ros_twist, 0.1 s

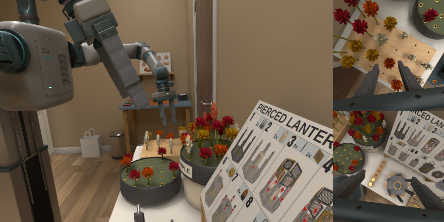R 515 -390 418, 34 16 -93, 43 -90 0, 128. L 544 248 172, 14 -15 -98, -74 -67 0, 53. Base. Camera 613 -780 475, -8 97 -23, 100 7 -5

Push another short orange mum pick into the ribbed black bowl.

right_twist: {linear: {x: 0.000, y: 0.000, z: 0.000}, angular: {x: 0.00, y: 0.00, z: 0.00}}
right_gripper: {position: 0.128}
left_twist: {linear: {x: -0.006, y: -0.001, z: -0.147}, angular: {x: 0.00, y: 0.00, z: 0.00}}
left_gripper: {position: 0.053}
cmd_vel: {linear: {x: 0.000, y: 0.000}, angular: {z: 0.00}}
